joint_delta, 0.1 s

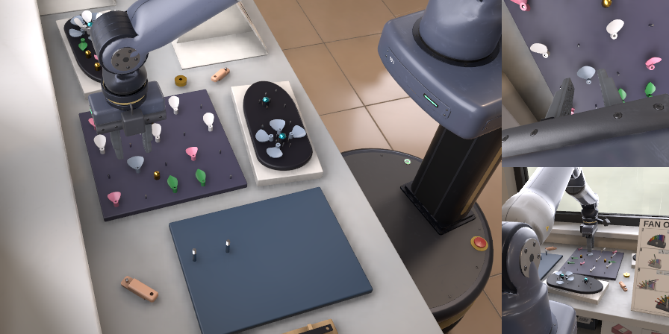R joints 6 73 43 0 64 -90, 687 -67 57, 0 0 -100, -99 11 0, 37. Torso joints 540. Base. Camera 863 580 815, -35 -53 -77, -88 47 7

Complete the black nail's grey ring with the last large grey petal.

R498507501495491519500 B500500500
